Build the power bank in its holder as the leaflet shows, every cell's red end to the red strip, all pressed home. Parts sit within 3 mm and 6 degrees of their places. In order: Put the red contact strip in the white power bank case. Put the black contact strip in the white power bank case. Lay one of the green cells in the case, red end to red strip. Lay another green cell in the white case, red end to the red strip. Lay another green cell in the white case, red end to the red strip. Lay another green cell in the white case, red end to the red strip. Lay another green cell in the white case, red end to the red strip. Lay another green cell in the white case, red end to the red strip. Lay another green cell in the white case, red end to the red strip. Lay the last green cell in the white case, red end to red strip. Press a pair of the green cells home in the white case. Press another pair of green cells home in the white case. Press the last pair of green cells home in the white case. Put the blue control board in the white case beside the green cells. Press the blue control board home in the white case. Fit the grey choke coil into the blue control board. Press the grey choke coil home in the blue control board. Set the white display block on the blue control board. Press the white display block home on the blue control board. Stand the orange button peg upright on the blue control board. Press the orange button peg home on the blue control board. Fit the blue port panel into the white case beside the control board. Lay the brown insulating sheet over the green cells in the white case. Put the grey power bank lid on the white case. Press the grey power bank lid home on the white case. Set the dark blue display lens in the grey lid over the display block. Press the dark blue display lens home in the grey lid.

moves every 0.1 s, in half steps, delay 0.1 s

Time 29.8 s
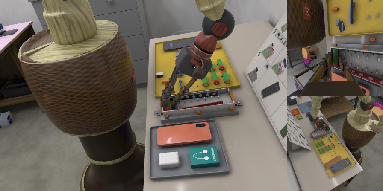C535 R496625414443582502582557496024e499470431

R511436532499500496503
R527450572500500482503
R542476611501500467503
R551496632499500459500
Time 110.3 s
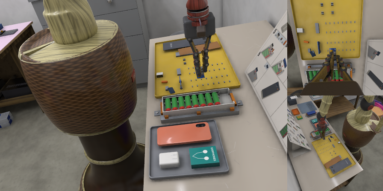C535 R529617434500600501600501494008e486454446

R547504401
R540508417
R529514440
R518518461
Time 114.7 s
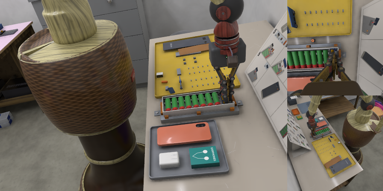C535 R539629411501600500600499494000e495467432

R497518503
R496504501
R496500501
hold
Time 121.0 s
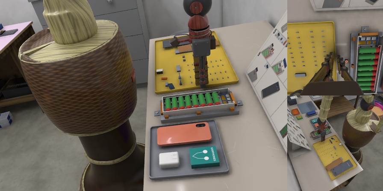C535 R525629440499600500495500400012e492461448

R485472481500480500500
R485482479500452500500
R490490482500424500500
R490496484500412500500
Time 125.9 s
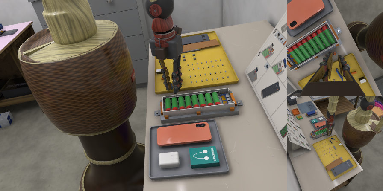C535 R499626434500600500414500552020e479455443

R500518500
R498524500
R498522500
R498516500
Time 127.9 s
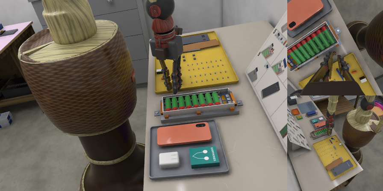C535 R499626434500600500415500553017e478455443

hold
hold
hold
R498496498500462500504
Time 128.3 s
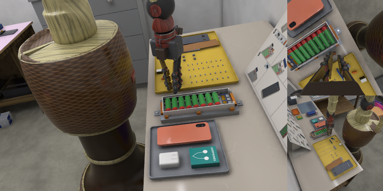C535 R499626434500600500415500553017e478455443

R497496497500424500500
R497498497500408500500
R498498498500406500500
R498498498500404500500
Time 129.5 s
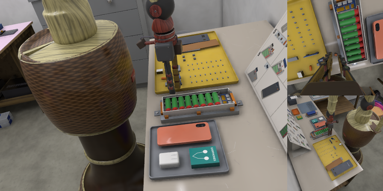C535 R499626433500600500491500400021e481454441

R496498499500404500500
R500498498500406500500e505500497
R498498498500406500500
R497496497500412500500
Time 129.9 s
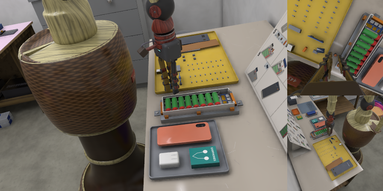C535 R499626432500600500551500414021e482454440

R497498495500424500500
R499498496500454500500
R498498498
hold
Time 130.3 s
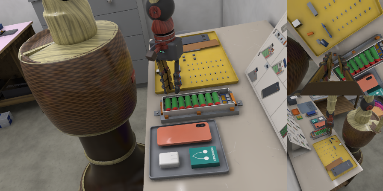C535 R499626432500600500583500445021e482454439

hold
R498506502
R498516502
R498520502502502500500
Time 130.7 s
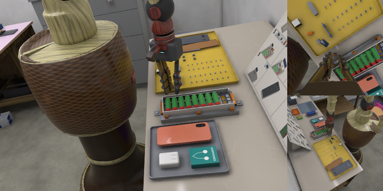C535 R498628432500600500583500444021e484456439

R500518502
R498516502
R498512500
R498508500
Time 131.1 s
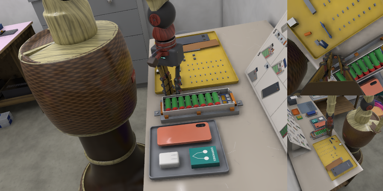C535 R499632432500600501583501444021e484460438

R498506500
hold
hold
R498498500500500500487
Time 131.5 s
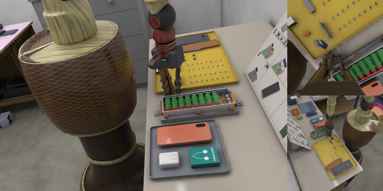C535 R499633432500600501583500444021e485461438

hold
hold
hold
hold
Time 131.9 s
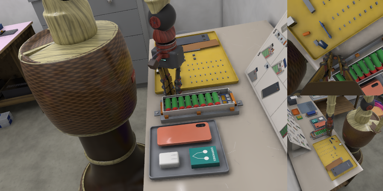C535 R499634432500600501583501444014e485461438

hold
hold
hold
R498498500500500498495
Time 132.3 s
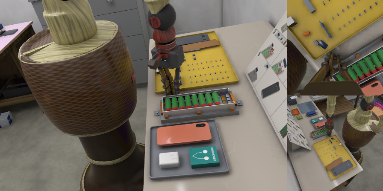C535 R499634432500600501583501444012e485461438

R498498500500500498504
R498496500500500500500
hold
hold
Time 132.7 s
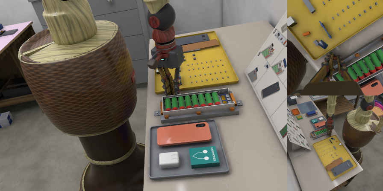C535 R499633432500600501583500444012e485461438

hold
hold
hold
R498488500
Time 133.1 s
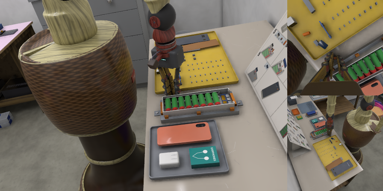C535 R499633432500600501583500444012e485461438

R498474500
R498450500
R498434509500496500500
R502436547500482500500
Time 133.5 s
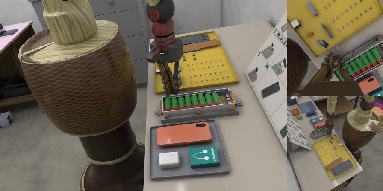C535 R499624433501600500583500444012e480452441

R508452588500466500500
R514476616500450502500
R516496622500440502500
R512510608502446500500
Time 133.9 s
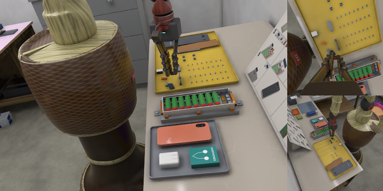C535 R502618454500600499597500474012e479447458

R508520588504458499500
R503528557504474499500
R500534527
R500522508
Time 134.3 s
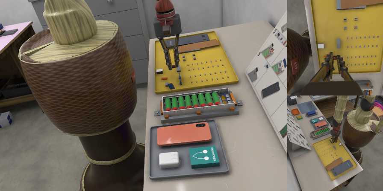C535 R503624467500600500600500495012e484452467

R498506502500500500500
hold
hold
R500514498
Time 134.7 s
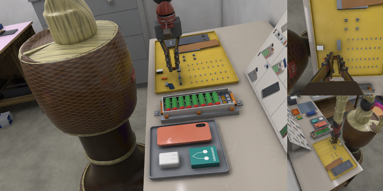C535 R503625468500600500600500495012e485453467

R501528496
R501528496
R500518498
R498510498
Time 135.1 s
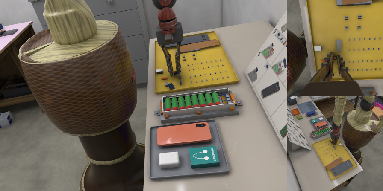C535 R504631467500600500600500495012e490458467

R496504499500500500510
R498500498500500500509
hold
hold
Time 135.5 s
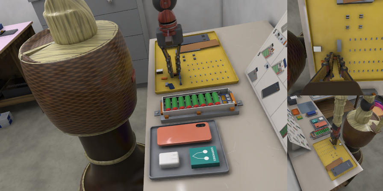C535 R504632467500600500600500495013e491459467

hold
hold
hold
hold
R498484498e486492501
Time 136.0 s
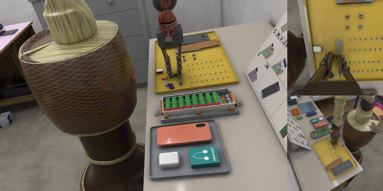C535 R504632467500600500600500495021e491459467

R498470500
R495466507
R498472511
R497484507
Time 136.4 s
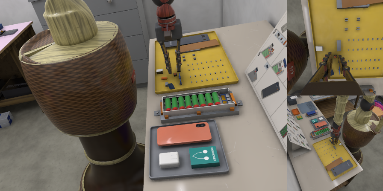C535 R503627469500600500600500495021e486454468

R498492502
hold
hold
hold
hold
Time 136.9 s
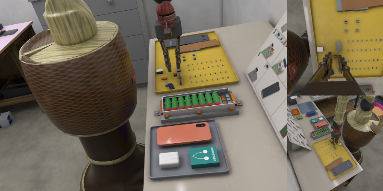C535 R503626469500600500600500495021e485454469

R500512498500494500500
R500526498500488500500
R500526498500490500500
R500516498
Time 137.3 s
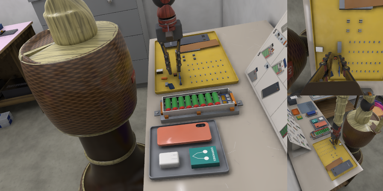C535 R504630469499600500600501501021e489458469

R500508498
R496504499
hold
hold
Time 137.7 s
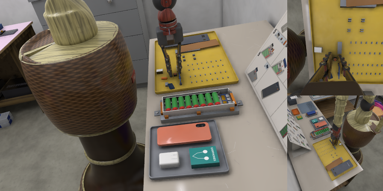C535 R504632469500600500600500501021e490459469

hold
R500498498500500498487
hold
R498498498500500500500
hold
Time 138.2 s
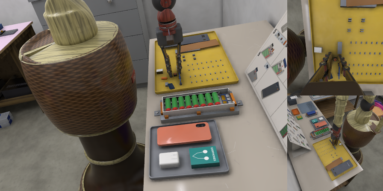C535 R504632469500600500600500501018e489459469

hold
hold
hold
R498496498500500500495
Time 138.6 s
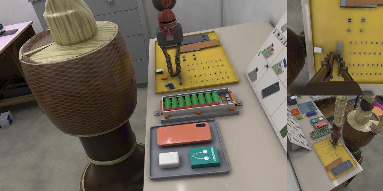C535 R504632469500600500600500501012e490459469

R498496498500500500504
hold
hold
hold
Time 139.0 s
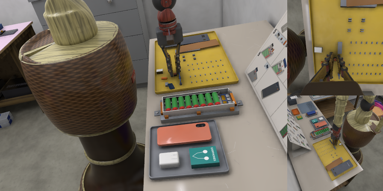C535 R504632469500600500600500501012e489459469

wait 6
R498488498
R498472498
R499444496
R504426489500506500500
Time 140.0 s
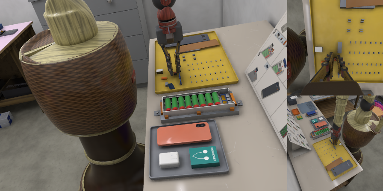C535 R504628469500600500600500501012e485454468

R526434451500530500500
R550456413500558500500
R563478391500582502500
R565492389500596500500
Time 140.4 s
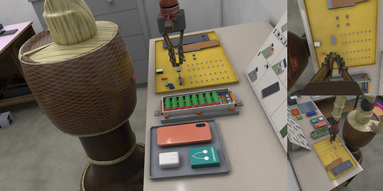C535 R511617457500600500596500472012e480448458

R561498390498604500500
R559498392498604500500
R559498392498604500500
R559500392498602498500
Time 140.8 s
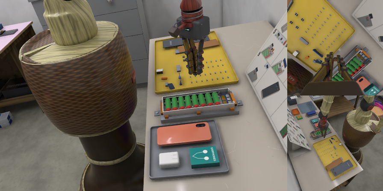C535 R524617434499600501551501414012e484452445

R557504399498586498500
R549508409498564500500
R537514430498536500500
R524518453498514498500
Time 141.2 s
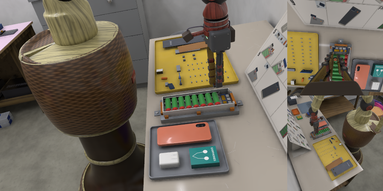C535 R536618413499600501497501400012e489459435

R512510479
hold
R498496500
hold
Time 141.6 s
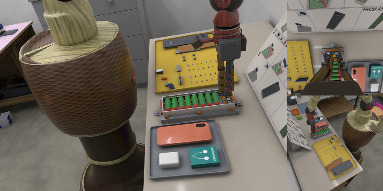C535 R538620409500600500494500400012e490461433

hold
hold
R500498502
R499496504
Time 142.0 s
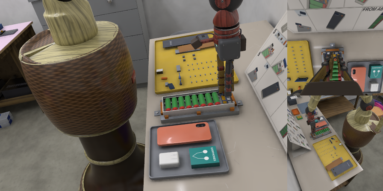C535 R539620409500600500494500400012e490461433

R499496504
hold
hold
R498504502
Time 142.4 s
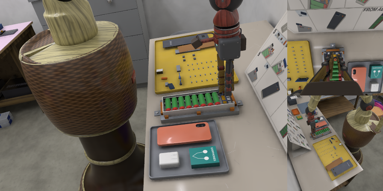C535 R539620409500600500494500400012e490461433

R498512502500500502500
R500520502
R500524502
R498520502
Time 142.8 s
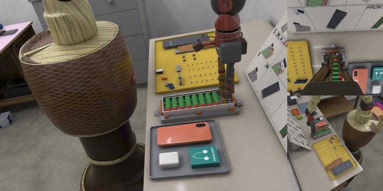C535 R539625410499600500494500400012e493464432

R498514500
R496508501
R496504501500500500510
R498500502500500500506
